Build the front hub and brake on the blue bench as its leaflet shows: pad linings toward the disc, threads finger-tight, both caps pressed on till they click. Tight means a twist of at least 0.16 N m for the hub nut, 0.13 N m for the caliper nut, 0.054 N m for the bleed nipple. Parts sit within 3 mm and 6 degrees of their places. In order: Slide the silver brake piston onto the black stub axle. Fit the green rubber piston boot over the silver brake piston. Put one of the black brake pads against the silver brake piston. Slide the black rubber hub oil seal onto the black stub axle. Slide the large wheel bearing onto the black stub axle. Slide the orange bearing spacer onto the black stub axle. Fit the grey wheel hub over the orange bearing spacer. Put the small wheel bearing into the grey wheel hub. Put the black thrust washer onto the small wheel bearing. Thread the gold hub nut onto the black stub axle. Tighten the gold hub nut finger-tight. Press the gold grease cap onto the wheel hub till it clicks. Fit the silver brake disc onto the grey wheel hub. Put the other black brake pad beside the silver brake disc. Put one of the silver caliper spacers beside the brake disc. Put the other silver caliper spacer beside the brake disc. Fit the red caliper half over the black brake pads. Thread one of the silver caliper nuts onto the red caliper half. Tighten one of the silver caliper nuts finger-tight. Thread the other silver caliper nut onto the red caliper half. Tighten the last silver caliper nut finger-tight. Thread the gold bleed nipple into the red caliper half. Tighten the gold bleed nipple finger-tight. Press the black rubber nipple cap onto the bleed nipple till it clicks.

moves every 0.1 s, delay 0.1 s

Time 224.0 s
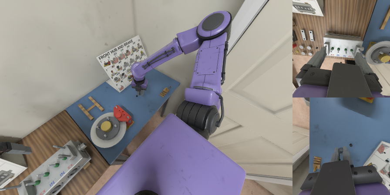C556 R491642350501600501400501503014e558539343 L384607251500600500570500572094e445506216 E454556

R447484460499438501500e460502506
R447484460499438501500e459503505
R448484461499439501500e457503502
R449485461499441501500e457505501
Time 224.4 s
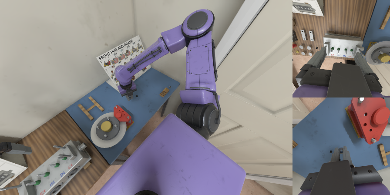C556 R474637337501600501423501437014e543539345 L384607251500600500570500572094e445506216 E454556

R455490466499452501500
R464496473499469501500
R477500482
R488501491
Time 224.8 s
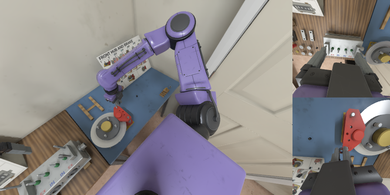C556 R460633326501600500464500407014e531540344 L384608251500600500570500572094e445506216 E454556

R495501496
hold
hold
hold
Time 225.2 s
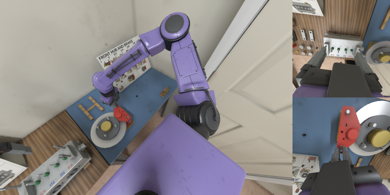C556 R458634325500600500465500406014e530540344 L384607251500600500570500572094e445506216 E454556

hold
R500501501
R500502501
R500504501
R500506500
R500507500
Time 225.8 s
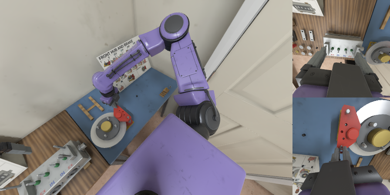C556 R458635325500600500465500406014e529541344 L384607251500600500570500572094e445506216 E454556

R500507500
R500506500
R500506500
R500506500
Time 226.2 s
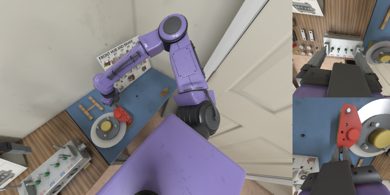C556 R458637325500600500465500406014e529542344 L384607251500600500570500572094e445506216 E454556

R501506500
hold
hold
R500501500
